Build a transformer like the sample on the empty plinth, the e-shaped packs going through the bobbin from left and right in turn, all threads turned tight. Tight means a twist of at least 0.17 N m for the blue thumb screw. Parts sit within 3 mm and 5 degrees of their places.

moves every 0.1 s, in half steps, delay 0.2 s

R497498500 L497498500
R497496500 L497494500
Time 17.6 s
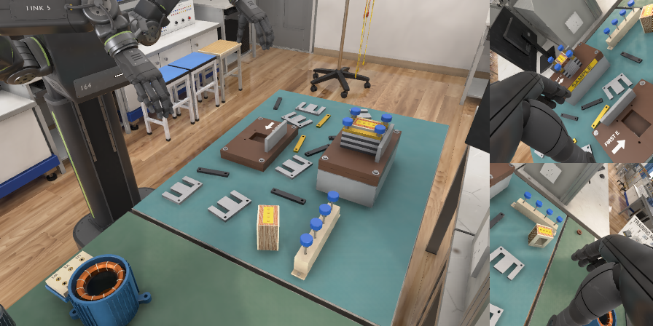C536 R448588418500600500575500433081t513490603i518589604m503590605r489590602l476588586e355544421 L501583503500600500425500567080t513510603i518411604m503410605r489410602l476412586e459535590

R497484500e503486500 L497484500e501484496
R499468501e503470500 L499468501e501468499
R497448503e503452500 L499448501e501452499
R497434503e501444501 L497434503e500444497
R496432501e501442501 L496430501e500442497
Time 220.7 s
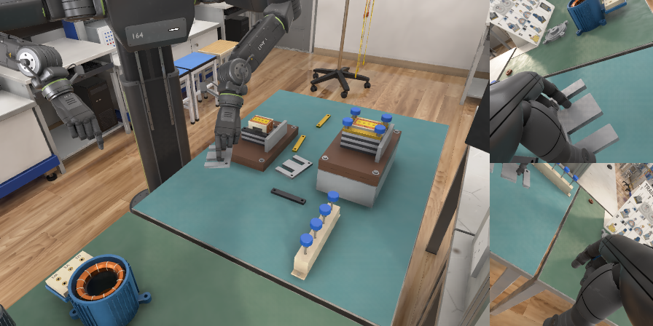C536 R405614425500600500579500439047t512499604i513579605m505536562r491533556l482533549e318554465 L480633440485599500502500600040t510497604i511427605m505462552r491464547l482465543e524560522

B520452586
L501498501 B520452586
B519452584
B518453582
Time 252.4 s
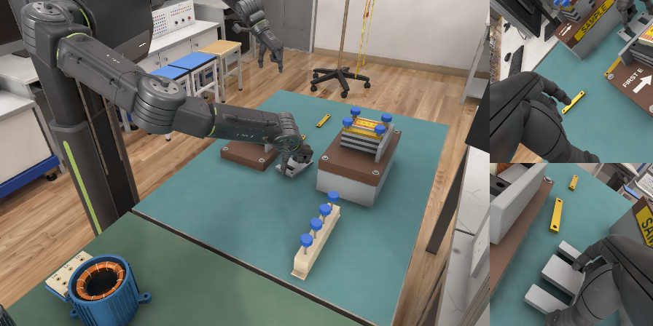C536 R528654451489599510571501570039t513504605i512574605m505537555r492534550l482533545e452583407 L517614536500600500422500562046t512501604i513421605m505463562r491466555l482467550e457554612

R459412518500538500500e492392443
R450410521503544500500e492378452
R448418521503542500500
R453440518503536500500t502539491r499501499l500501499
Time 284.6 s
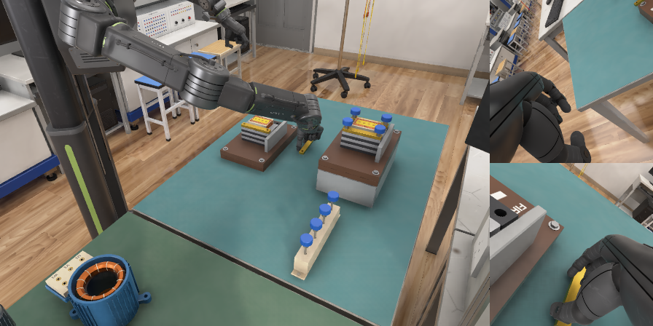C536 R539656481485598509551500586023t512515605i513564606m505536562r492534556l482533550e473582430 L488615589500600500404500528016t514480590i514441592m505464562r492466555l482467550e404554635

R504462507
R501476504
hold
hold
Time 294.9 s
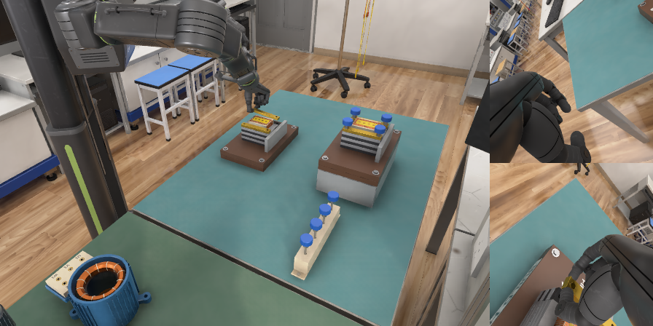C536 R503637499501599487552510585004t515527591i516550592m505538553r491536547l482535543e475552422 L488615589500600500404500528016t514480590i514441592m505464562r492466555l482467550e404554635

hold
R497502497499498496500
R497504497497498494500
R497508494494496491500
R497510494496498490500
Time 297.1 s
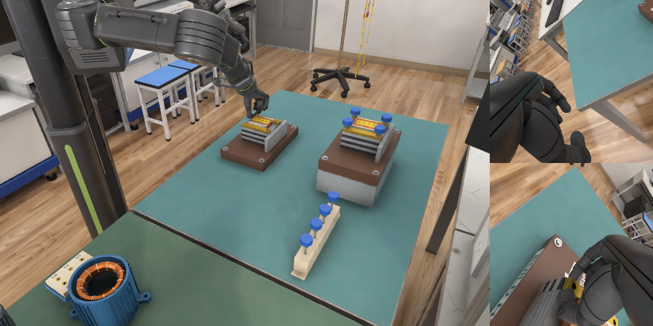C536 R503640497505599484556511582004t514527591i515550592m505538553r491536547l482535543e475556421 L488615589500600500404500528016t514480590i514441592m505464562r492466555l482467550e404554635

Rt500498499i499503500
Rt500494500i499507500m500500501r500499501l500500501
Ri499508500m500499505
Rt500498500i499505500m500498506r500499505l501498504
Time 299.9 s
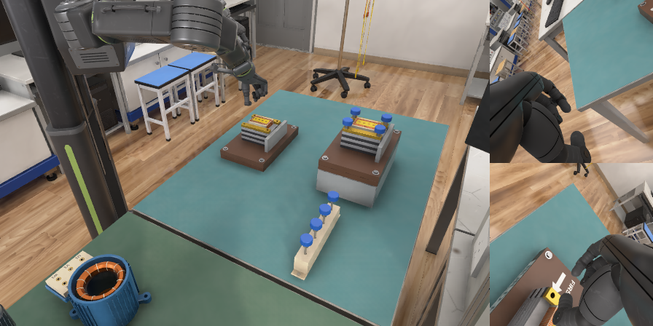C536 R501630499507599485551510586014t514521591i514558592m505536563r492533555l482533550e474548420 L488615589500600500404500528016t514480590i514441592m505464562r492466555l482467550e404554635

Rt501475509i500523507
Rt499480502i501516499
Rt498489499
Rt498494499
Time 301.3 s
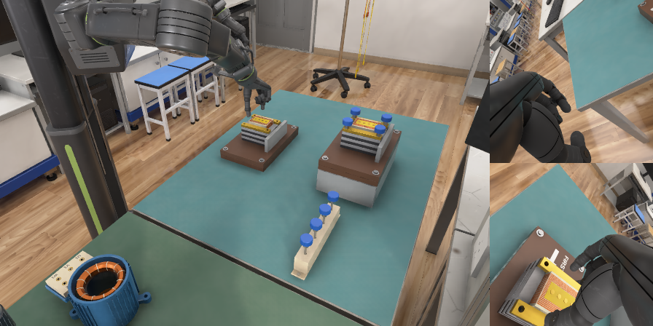C536 R504629485504599485564509577036t513505605i513572605m505536563r492533555l482533550e468548410 L488615589500600500404500528016t514480590i514441592m505464562r492466555l482467550e403554635

R529498325506560500500t500502500i500498500m500501500r500501500l501500500
R529498319506562500500t500504500i500495500m500501500
R531498318504562499500t500496501i500506501m500500501r500500501
R531498318504564499500i500504500
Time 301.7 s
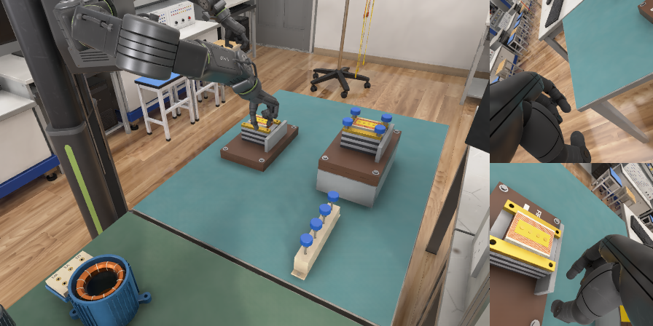C536 R508629461500599489583507556017t513518604i513559604m505537561r492534554l482533549e454552394 L488615589500600500404500528016t514480590i514441592m505464562r492466555l482467550e404553635

R531498318504564499500
R529498316504564499500
R531498315504564496500
R531498315504564496500
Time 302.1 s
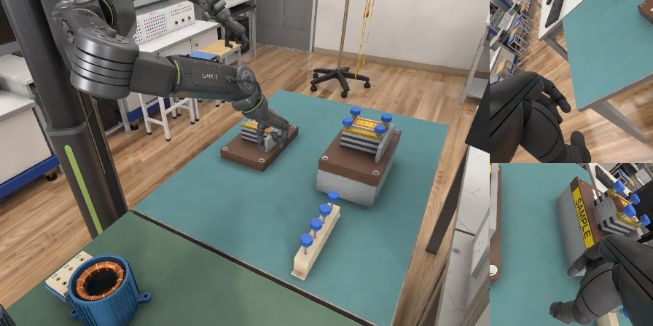C536 R513628433496600493597505525023t513515605i513564605m505537562r492534555l482533550e439554385 L488614588500600500404500528016t514480590i514441592m505464562r492466555l482467550e404553635

R531496318503564494500
R531496318503562494500
R531496321503562494500
R529496328501560493500
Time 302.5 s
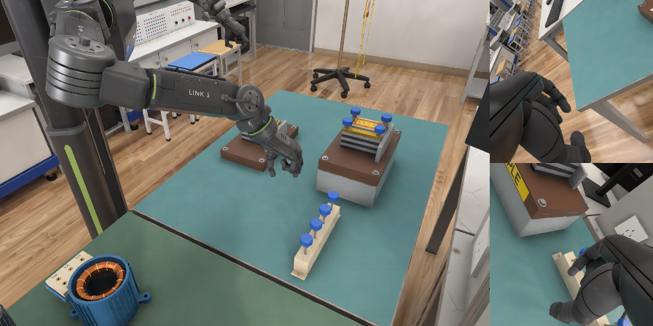C536 R518628404496600497599504490024t513514605i513565605m505537562r492534555l482533550e431556382 L488614588500600500404500528016t514480590i514441592m505464562r492466555l482467550e404553635

R525502352500552494500
R521506381499542496500
R515514421499528496500
R509516455
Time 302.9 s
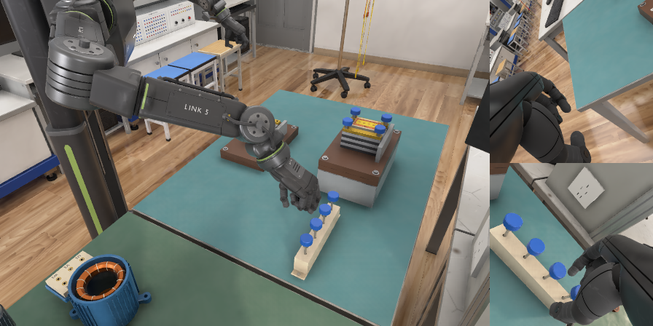C536 R522628379498600500593502462024t513514605i513565605m505537562r492534555l482533550e432556382 L488614588500600500404500528016t514480590i514441592m505464562r492466555l482467550e404553635

R504514479499508499500
R501508493
hold
hold
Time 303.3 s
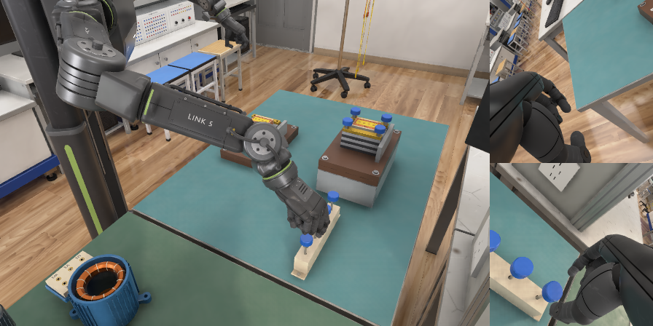C536 R524631366500600501586501448024t513514605i513565605m505537562r492534555l482533550e435557383 L488614588500600500404500528016t514480590i514441592m505464562r492466555l482467550e404553635

hold
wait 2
R499498504
hold
hold
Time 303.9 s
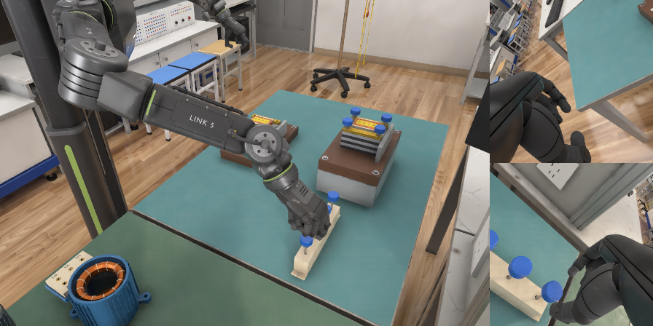C536 R525632366499600500585501448024t513514605i513565605m505537562r492534555l482533550e436558384 L488614588500600500404500528016t514480590i514441592m505464562r492466555l482467550e404553635

hold
R499498501
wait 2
R499506501
R499514501499500499500
R501522501
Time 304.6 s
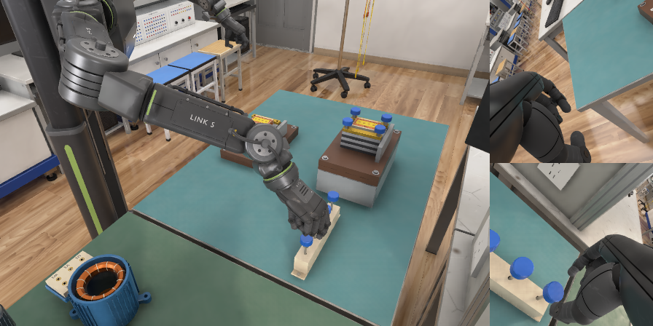C536 R525632366499600500585501448024t513514605i513565605m505537562r492534555l482533550e436558384 L488614588500600500404500528016t514480590i514441592m505464562r492466555l482467550e404553635

R501528501e518502507
R500528503
R499524501
hold
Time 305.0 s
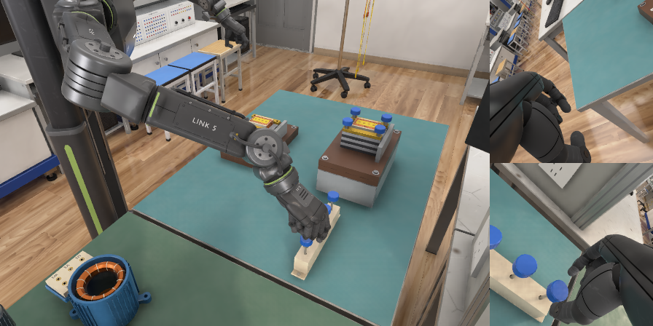C536 R525635366500600500585500448024t513514605i513565605m505537562r492534555l482533550e437558384 L488614588500600500404500528016t514480590i514441592m505464562r492466555l482467550e404553635

hold
hold
hold
Rt500504499i500498500
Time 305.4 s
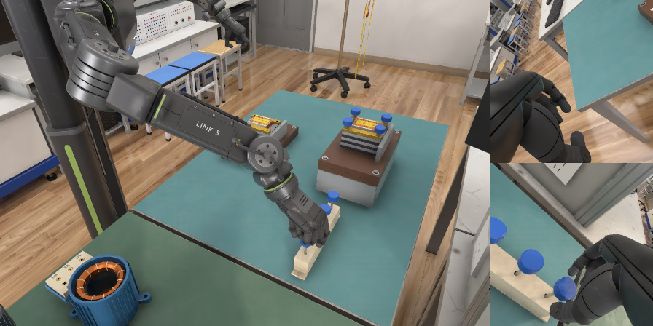C536 R525638366500600500585500448024t513514605i513565605m505537562r492534555l482533550e439559385 L488614588500600500404500528016t514480590i514441592m505464562r492466555l482467550e404554635

Rt500506499i500496500
Rt500506500i500496500
Ri500496500
Rt500503500i500496500
Rt500504500i500496500
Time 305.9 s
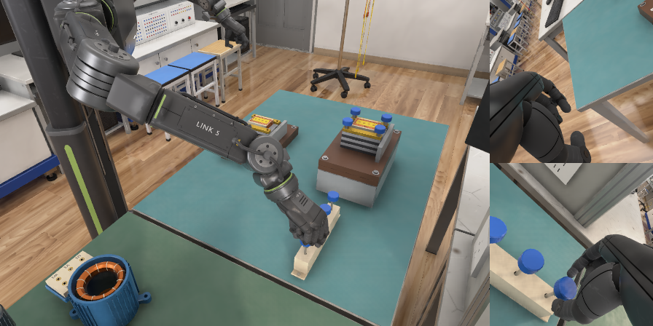C536 R525638366500600500585500448017t513519604i513562605m505537562r492534555l482533550e439559385 L488614588500600500404500528016t514480590i514441592m505464562r492466555l482467550e404554635

Rt500504500i500496500
Rt500504500i500496500
Rt500503499i500497499
Rt500508498i501491498m500500498r500500498l500500498
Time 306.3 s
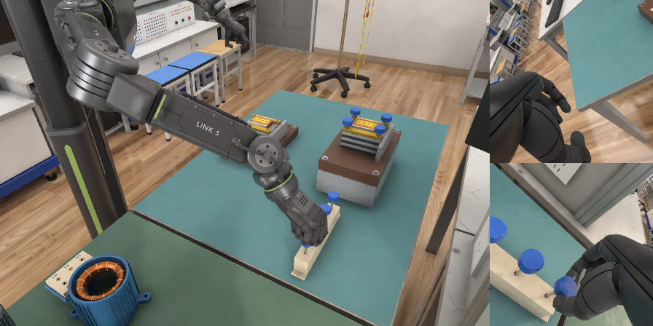C536 R525638366500600500585500448012t513523605i513558605m505537562r492534555l482533550e439559385 L488614588500600500404500528016t514480590i514441592m505464562r492466555l482467550e404554635

Rt501514496i502486496m500500497
Rt501515496i502485496r500500498l500500498
Rt502516495i502485495m500500497r500500498l500500498
Rt502517495i502484495r500500498
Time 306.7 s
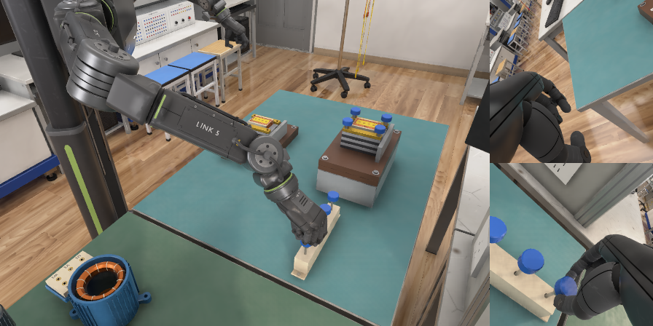C536 R525638366500600500585500448010t513524604i513556605m505537560r492534554l482533548e439559385 L488614588500600500404500528016t514480590i514441592m505464562r492466555l482467550e404554635

Rm500500497r500500498l501500498
R497492500r500500498
R497482500t502517494i502483495m500500497r500500498l500500498
R499468501r500500498
R499454501m500500498r500500498l500500498
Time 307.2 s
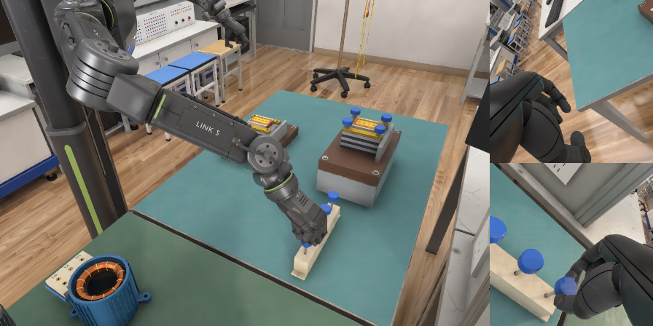C536 R525638366500600500585500448009t513524604i513556605m505537556r492534551l483533546e439559385 L488614588500600500404500528016t514480590i514441592m505464562r492466555l482467550e404554635

R499440501
R497430500m500501498r500501499l500501499
R499428501
R497434506
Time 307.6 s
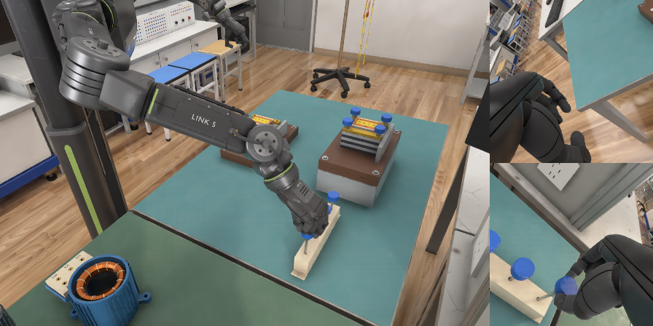C536 R525631366500600499585500447009t513525604i513556605m505537554r492534548l482533544e436557384 L488614588500600500404500528016t514480590i514441592m505464562r492466555l482467550e404554635

R496444516
R494452525i502482494r500501499l500501499
R493458538
R491460548
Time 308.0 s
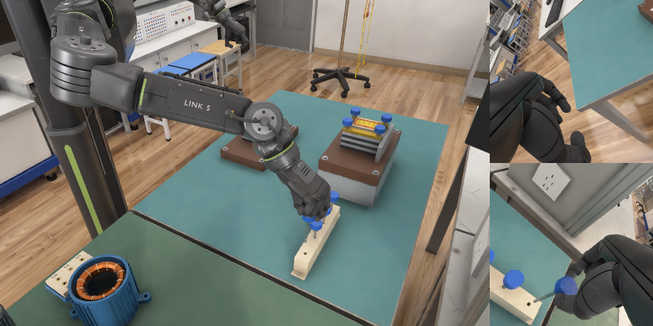C536 R525621367500600500585500447010t513525604i513556605m505538553r492535548l482534543e433555382 L488614588500600500404500528016t514480590i514441592m505464562r492466555l482467550e404554635

R490470552501498499500
R490476552
R487486564
R485490582501498501500
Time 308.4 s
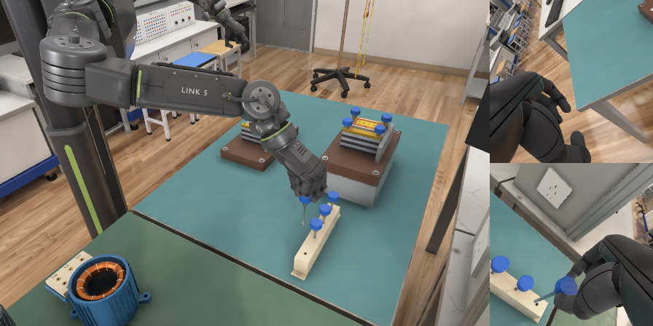C536 R524616374500600499585499448010t513525604i512556605m505538553r492535547l482535542e430555381 L488614588500600500404500528016t514480590i514441592m505464562r492466555l482467550e404554635

R481492606500496500500
R479492627500496500500
R476494641500496500500e523490509
R475494648501496501500e535486513 Le503496500
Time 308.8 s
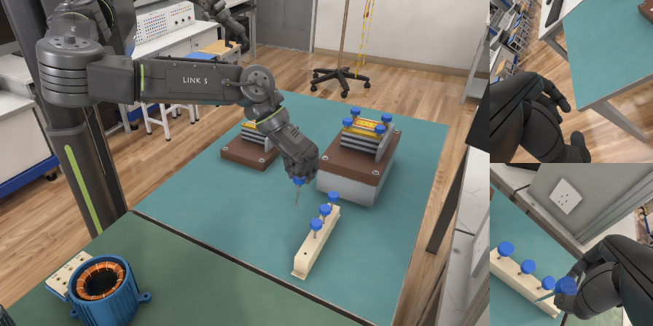C536 R522614388501600500586499449010t513525604i512556605m505538553r492535547l482535542e429555381 L488614588500600500404500528016t514480590i514441592m505464562r492466555l482467550e404554635

R475494651501494501500t500516495r499501500e545484520
R474494650e554484523
R474494650500494500500
R474492650
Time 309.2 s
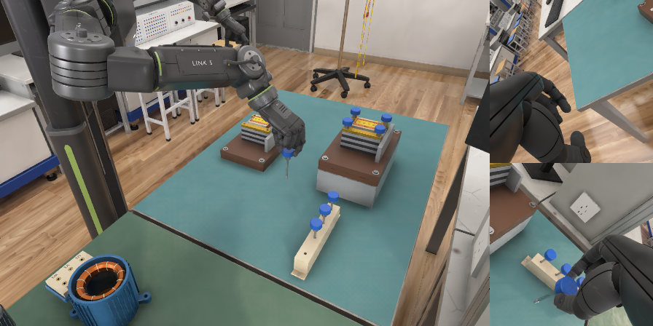C536 R519613411501600500587499451010t513525604i512556605m505538553r492536547l482535542e433553382 L488615588500600500404500528016t514480590i514441592m505464562r492466555l482467550e404553635

R475494651501494501500
R474494653e593474563
R474494653501494501500e598454577
R472494651e603436595
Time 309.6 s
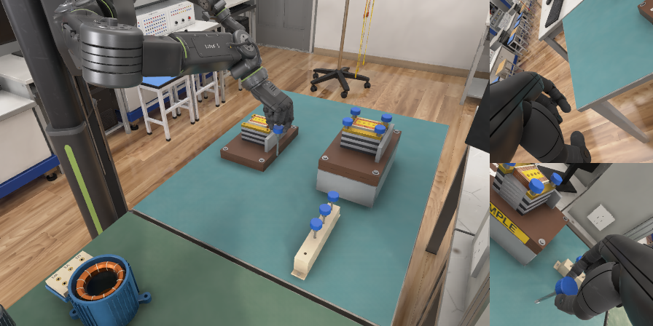C536 R515612434501600499588499453010t512525604i512556605m505538553r491536547l482535542e444551388 L488614588500600500404500528016t514480590i514441592m505464562r492466555l482467550e404554635

R474492650500494500500e600422612
R472494648e594414632
R474494647500496500500e582410649
R475494646500496500500e568410663
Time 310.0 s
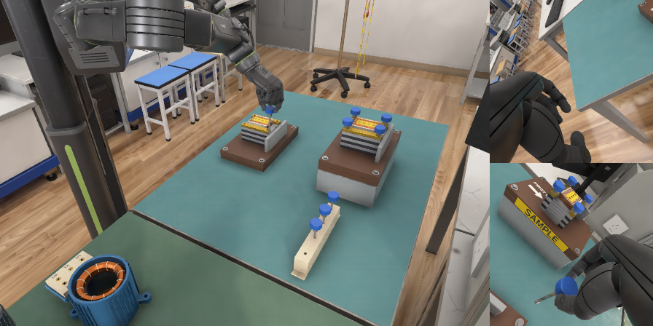C536 R511611459500600500590499456010t512525604i512556605m505538553r491536547l482535542e460543401 L488614588500600500404500528016t514480590i514441592m505464562r492466555l482467550e404554635

R475492640500496500500e550414670
R477494633501496501500e534432660
R479498610501496501500e522458627
R482504588
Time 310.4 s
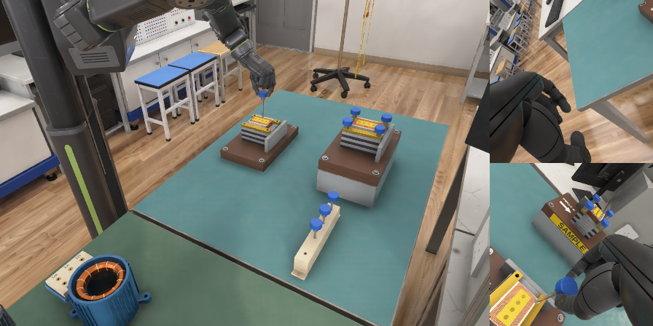C536 R508611482501600499591499458010t512525604i512556605m505538553r491536547l482535542e472529425 L488615589500600500404500528016t514480590i514441592m505464562r492466555l482467550e404554635

R487508558
R493512532
hold
R499506504
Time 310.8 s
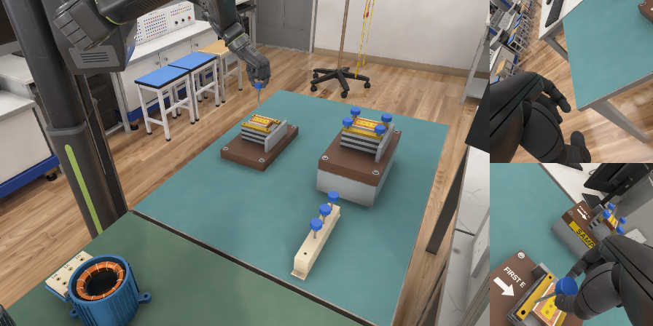C536 R506611496500600500591500459010t512525604i512556605m505538553r491536547l482535542e475524443 L488615589500600500404500528016t514480590i514441592m505464562r492466555l482467550e404554635

R497502500
hold
hold
hold
hold
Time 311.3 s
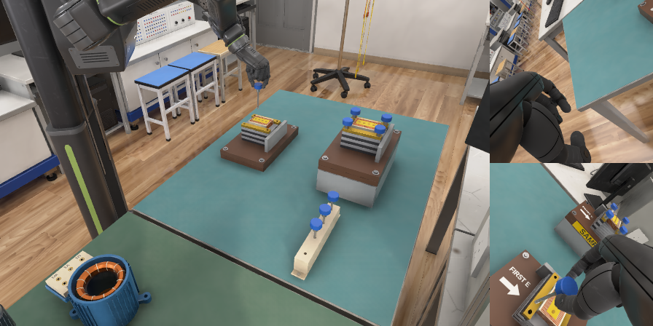C536 R505612497500600500591500459010t512525604i512556605m505538553r491536547l482535542e476525445 L488615589500600500404500528016t514480590i514441592m505464562r492466555l482467550e404554635

hold
R497498494
hold
hold
R499500496
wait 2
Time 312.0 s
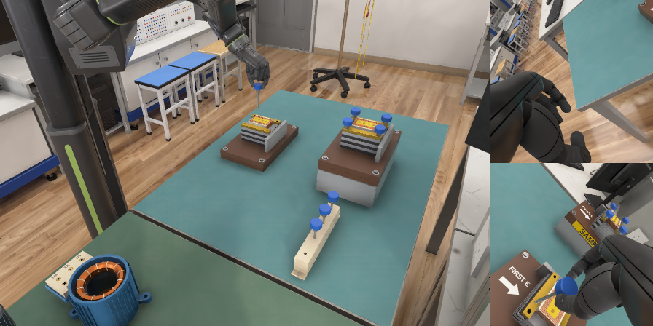C536 R505612497500600500591500459010t512525604i512556605m505538553r491536547l482535542e476525445 L488615589500600500404500528016t514480590i514441592m505464562r492466555l482467550e404554635

R493502499497500497500e500496514
R487506501496498496500e498492524
R483512503493498496500e501496533
R482516504e503500528
R484518501496500499500e506508523
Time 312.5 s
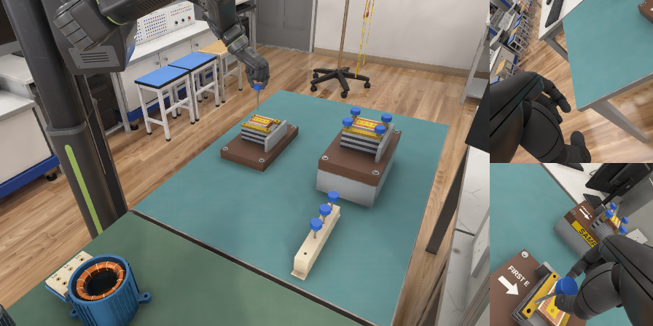C536 R505613497501600499591499459010t512525604i512556605m505538553r491536547l482535542e476524446 L488615589500600500404500528016t514480590i514441592m505464562r492466555l482467550e404554635

R489518500
hold
hold
hold
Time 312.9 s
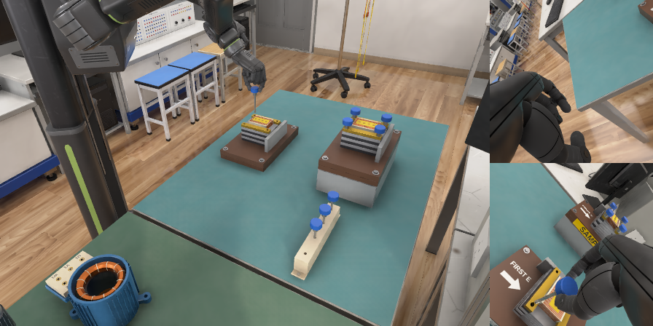C536 R503616497502600496591497460010t512525604i512556605m505538553r491536547l482535542e476525450 L488615589500600500404500528016t514480590i514441592m505464562r492466555l482467550e404554635

R499500499
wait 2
R499500499
R499504499
R499508499
R499510499
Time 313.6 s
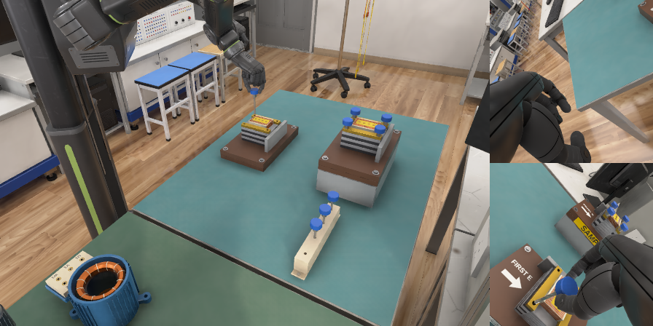C536 R503617497502600496591497460010t512525604i512556605m505538553r491536547l482535542e477526450 L488615589500600500404500528016t514480590i514441592m505464562r492466555l482467550e404554635

R499510499
hold
hold
R500500497
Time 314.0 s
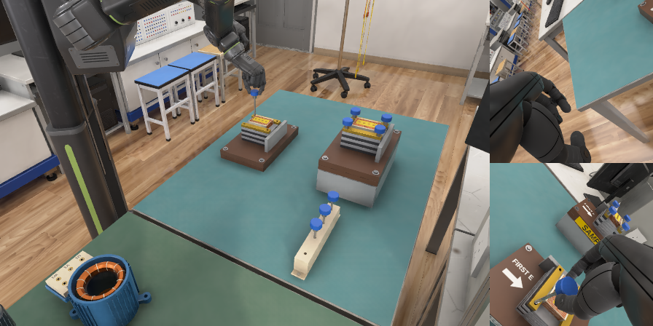C536 R503618498502600496591497460010t512525604i512556605m505538553r491536547l482535542e477527451 L488615589500600500404500528016t514480590i514441592m505464562r492466555l482467550e404554635

R500502497
R500504497
R499508499
R499510499
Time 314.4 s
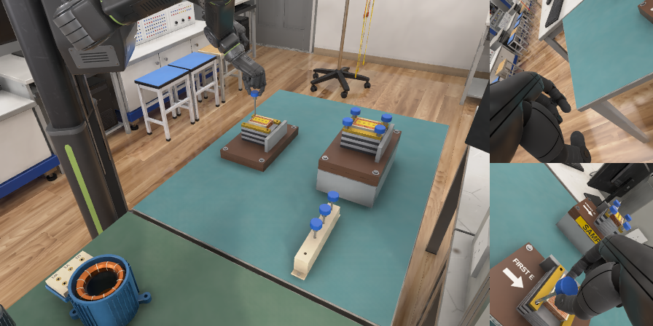C536 R503619498502600496591497460010t512525604i512556605m505538553r491536547l482535542e477527451 L488615589500600500404500528016t514480590i514441592m505464562r492466555l482467550e404554635

R499512499
R497514497
R497514497t502516495
R497514497
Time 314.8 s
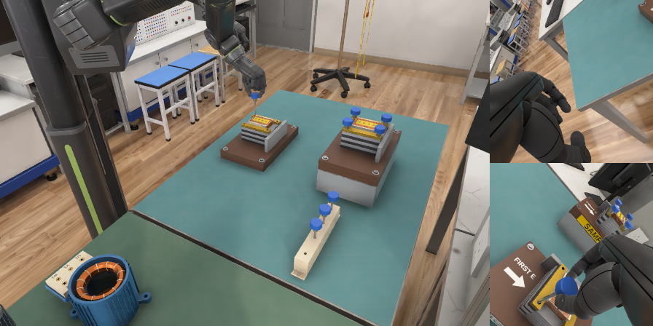C536 R503621498502600496591497460010t512525604i512556605m505538553r491536547l482535542e478528451 L488615589500600500404500528016t514480590i514441592m505464562r492466555l482467550e404554635

R497514497
R497514497
R499514499
R499514499
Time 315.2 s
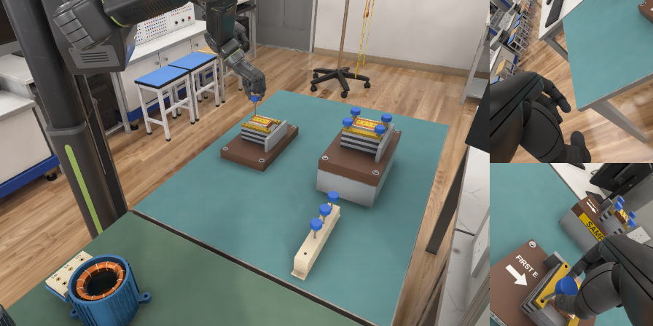C536 R503623498502600496591497460010t512524604i512556605m505538553r491536547l482535542e478530452 L488615589500600500404500528016t514480590i514441592m505464562r492466555l482467550e404554635

R499514499
R497514497
R497514497
R499514499
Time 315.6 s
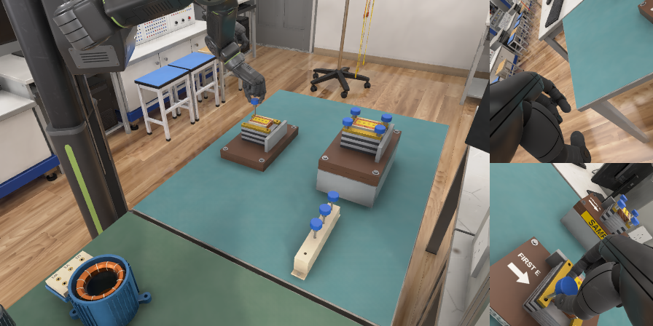C536 R503626498502600496591497460010t512524604i512556605m505538553r491536547l482535542e479532452 L488615589500600500404500528016t514480590i514441592m505464562r492466555l482467550e404554635

R499514499
R499514499
R497514497e501508510
R497514497
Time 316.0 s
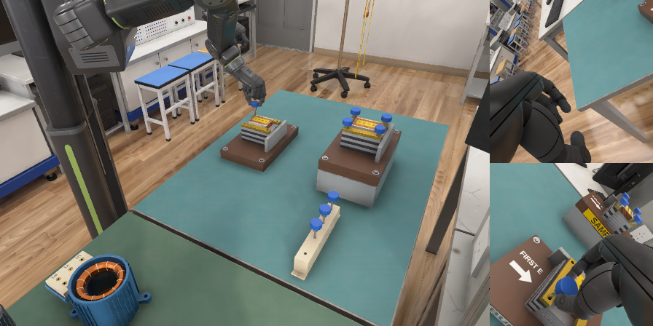C536 R503628498502600496591497460010t512524604i512556605m505538553r491536547l482535542e480534453 L488615589500600500404500528016t514480590i514441592m505464562r492466555l482467550e404554635

R497514497
R499514499
R499512499
R499512499
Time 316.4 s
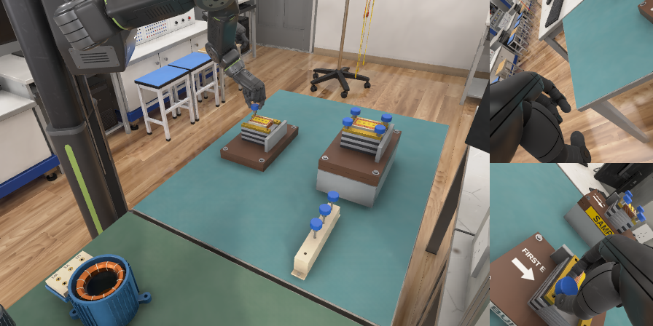C536 R503630498502600496591497460010t512524604i512556605m505538553r491536547l482535542e480535454 L488615589500600500404500528016t514480590i514441592m505464562r492466555l482467550e404554635

hold
hold
R500502497
hold
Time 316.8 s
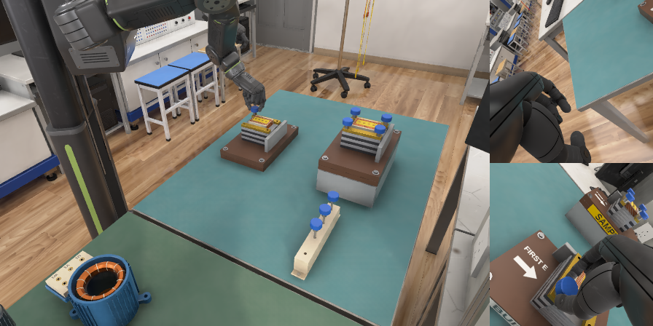C536 R503632498502600496591497460010t512524604i512556605m505538553r491536547l482535542e480537455 L488615589500600500404500528016t514480590i514441592m505464562r492466555l482467550e404554635

hold
R499502499500516500500
R500502497500532500500
R500502497500544500500
R500502497500548500500e503516528
R499502499500550500500e500508537
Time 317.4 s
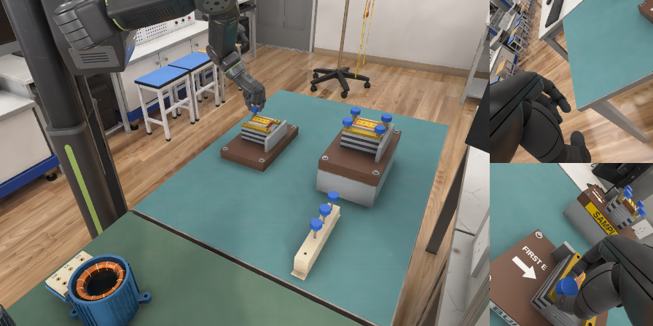C536 R503632498502600496589497454010t512524604i512556605m505538553r491536547l482535542e480538455 L487615589500600500404500528016t514480590i514441592m505464562r492466555l482467550e404554635

R499500499500548500500e497498542
R499498499500536500500t504517494
R499496499500522500500
R499494499
